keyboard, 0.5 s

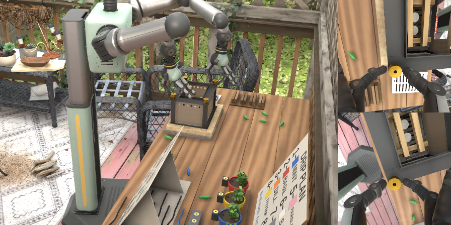R 37 910 1899, 13 99 9, 87 -7 -48, 30, tips 0 -25 145, 23 99 133, 0 23 147, -23 102 129. L 254 911 2065, -13 99 -10, -92 -8 39, 30, tips 0 25 145, 23 -102 130, 0 -23 146, -23 -102 129. Base. Camera 1113, 1 47 88, 100 -2 0

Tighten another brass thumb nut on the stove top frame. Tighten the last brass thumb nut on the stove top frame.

R> f2 k3 q26 l2 x24 thumb 0 14 -5 index 0 -3 3 middle 0 -21 -8 ring 0 -4 3 L> f2 w1 i3 q26 j3 x13 thumb 0 -7 -1 middle 0 12 -3 ring 0 2 2
